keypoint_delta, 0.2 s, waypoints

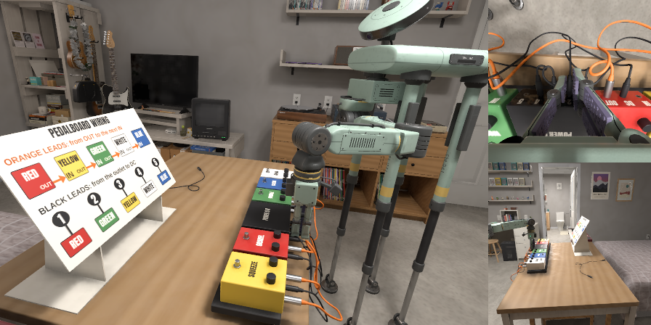R 165 392 610, 1 100 0, -18 0 -98, 9. Base. Camera 1216, 2 33 94, 100 -5 0

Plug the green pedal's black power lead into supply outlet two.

R495500501495501491498500509 B500500500
